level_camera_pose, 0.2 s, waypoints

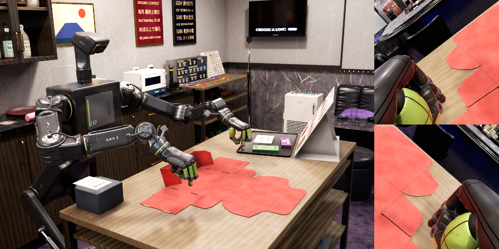R -6 507 1201, 20 98 1, 91 -19 -36, 0, tips 22 44 80, 17 47 124, 6 44 74, -10 40 66, -22 38 60. L 221 506 1563, 17 95 -26, -72 30 63, 0, tips 21 -44 80, 18 -47 124, 6 -43 74, -10 -40 66, -23 -39 59. Base. Camera 592, -1 25 97, 100 3 0
R499627550520598501591481464000t500500500i500500500m500500500r500500500l500500500 L555627641517595474428530563000t500500500i500500500m500500500r500500500l500500500 B500500500

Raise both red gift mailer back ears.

R503634546520598501591481463000i500501501 L560634636517595474429530564000i500499500
